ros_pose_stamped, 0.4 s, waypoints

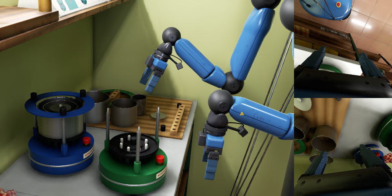R 517 -177 216, 40 13 -91, -31 95 0, 89. L 281 235 100, 6 0 -100, 0 100 0, 94. Base. Camera 429 1271 719, 5 -93 -36, -100 -8 5
right_pose: {position: {x: 0.5167, y: -0.1768, z: 0.2160}, orientation: {x: -0.153, y: 0.965, z: 0.036, w: 0.212}}
right_gripper: {position: 0.0895}
left_pose: {position: {x: 0.2815, y: 0.2349, z: 0.0999}, orientation: {x: 0.002, y: 1.000, z: 0.001, w: 0.029}}
left_gripper: {position: 0.0940}
base: {forward: 0.0000, left: 0.0000, turn_left: 0.000}

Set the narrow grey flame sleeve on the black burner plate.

right_pose: {position: {x: 0.5464, y: -0.3084, z: 0.1522}, orientation: {x: -0.102, y: 0.982, z: 0.017, w: 0.158}}
